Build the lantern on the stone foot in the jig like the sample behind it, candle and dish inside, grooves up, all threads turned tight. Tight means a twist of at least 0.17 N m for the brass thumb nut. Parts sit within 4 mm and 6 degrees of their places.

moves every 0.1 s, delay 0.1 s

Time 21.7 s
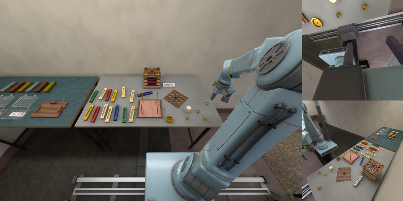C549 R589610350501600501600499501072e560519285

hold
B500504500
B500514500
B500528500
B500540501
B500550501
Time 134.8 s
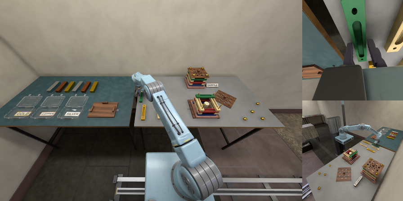C549 R468673417500600500600500497033e500593348

hold
R501501500
R501500500
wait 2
R500500500500500500490
hold
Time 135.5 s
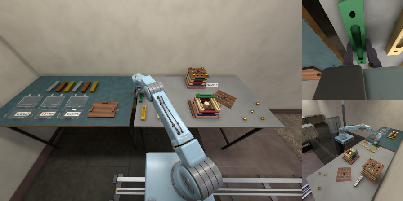C549 R469674417500600500600500497027e500594348

hold
R500495500
R500487500
R501472500
R504461499500501500500
R513459494500505500500
R525465489500509500500
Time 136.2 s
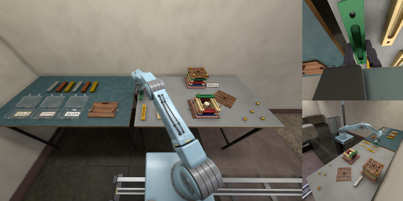C549 R470661417500600500600500496027e502582345

R538474484500513500500
R549483479500517500500
R553488477500518500500
R555489476500519499500
R555489476499519499500
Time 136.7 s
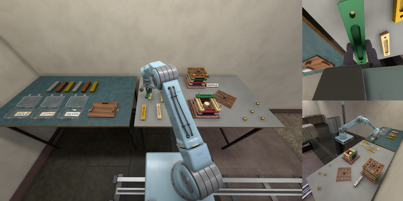C549 R494650407499600501595501468027e515558337

R554489477499518500500
R555489477500519500500
R554489477500519499500
R554489477499519499500
R554490477499518500500
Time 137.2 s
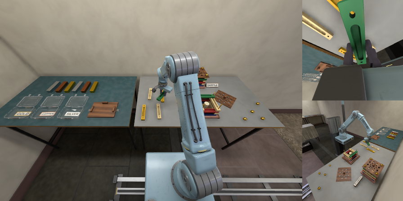C549 R523644394500600501577500436027e527543328

R555489476500519500500
R554489476500519500500
R554489477500518500500
R554490478500518500500
R555489477500519500500
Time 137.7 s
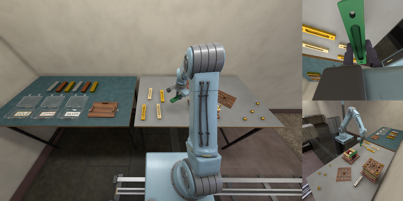C549 R556638381500600501547501412027e539535320

R554489477499519499500
R554491477499519499500
R555493477500519500500
R554495477500518500500
R553497478500516500500
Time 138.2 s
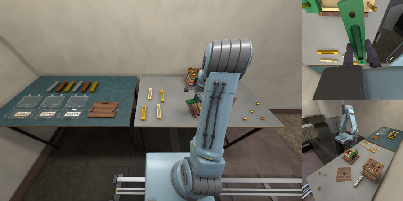C549 R586633368500600500513500401027e551532315

R544499481500512500500
R535500485500508500500
R521500491
R510500496500501499500
hold
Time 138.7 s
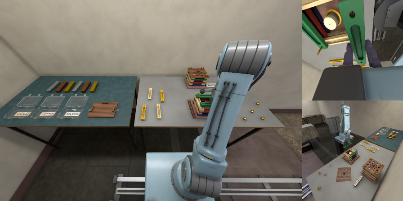C549 R602633361500600501501501400027e558532314

hold
R500500500
hold
R501500501
R507500506501500499500
R513499511502500498500
R514500512503500498500
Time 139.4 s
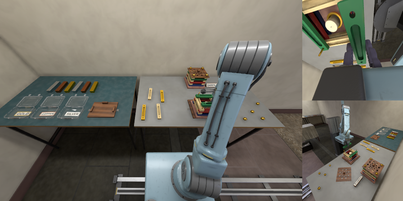C549 R604633363502600501500501400027e559533316

R511501510503500499500
R507504507502500499500
R503506503
R500507500
R500508499
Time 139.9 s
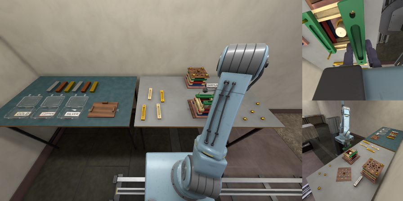C549 R608635367504600505501505400027e561535318

R500509500
R500509500
R500508500499500501500
R500506500498500502500
R500503500498500502500
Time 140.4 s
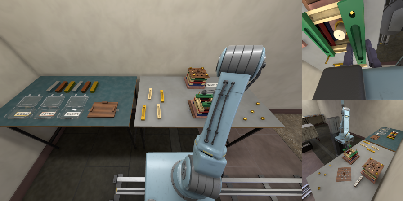C549 R608640367502600503500503400027e562538320

R500501500
hold
hold
R500504500499500501500
R500510500
R500519500499500501500
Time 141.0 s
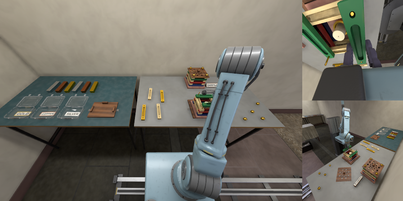C549 R608642367500600501500501400027e563539322

R500523500499500501500
R500519500499500501500
R500510500500500500510
R500503500500500500506
R500500502
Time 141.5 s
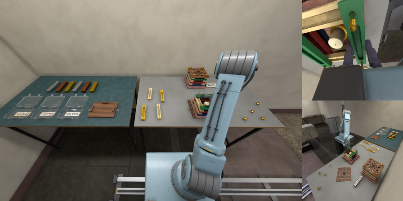C549 R608650367500600501500501400034e566543326

hold
hold
R500500500
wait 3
R500495500
R500488500
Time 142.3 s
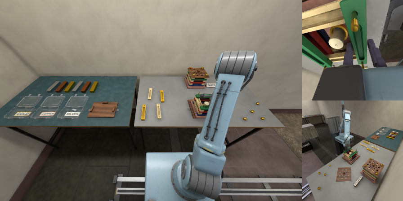C549 R608648367499600500500500400033e565543325

R497476500500499500500
R492468501500496500500
R480469501500490500500
R466478501500484500500
R453489502500479500500
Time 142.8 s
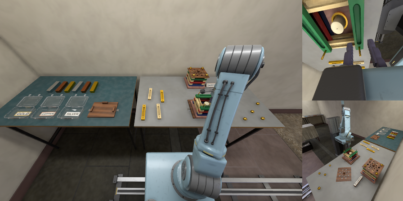C549 R600635367499600500515501401033e558535318

R447498502500475500500
R444507502500473500500
R445513502500474500500
R446516502500475500500
R446518502500475500500
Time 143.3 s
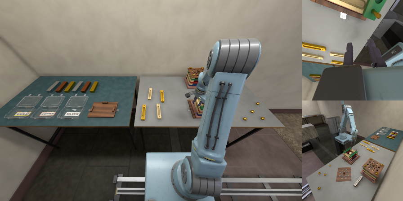C549 R570639368500600500559500419033e548531315

R446518501500474500500
R447518502500474500500
R446518502500474500500
R446519502500475500500
R447519502500475500500
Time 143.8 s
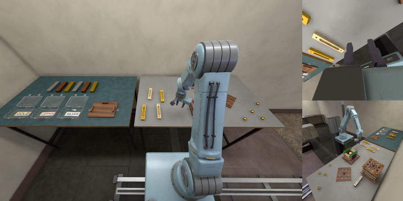C549 R538650369500600500592500460033e537534319

R446518502500475500500
R447517502500476500500
R449517502500478501500
R457515502500482501500
R467512501500488500500
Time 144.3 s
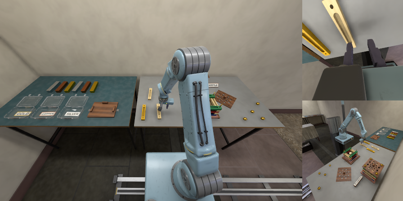C549 R512659370500600500600500499033e525541325

R480507501
R490503501
R498501500500500500500
R500500500
hold
hold
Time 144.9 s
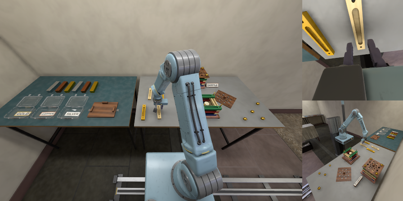C549 R508661370500600500600500502033e521543326

R500504501
R500509502
R501517504500499500500
R501523505
R501525505
R500521502
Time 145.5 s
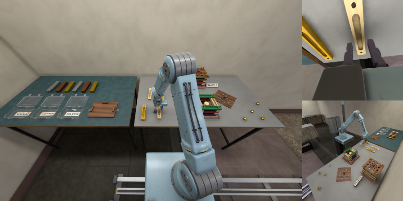C549 R508669372500600500600500503033e520550332

R500514500
R500508500501500500487
R501503500
R502501500
hold
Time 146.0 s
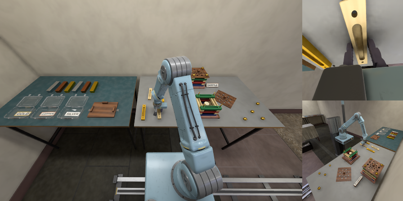C549 R508674373500600500600500503033e520552334

hold
hold
hold
hold
hold
R500496500499500501490
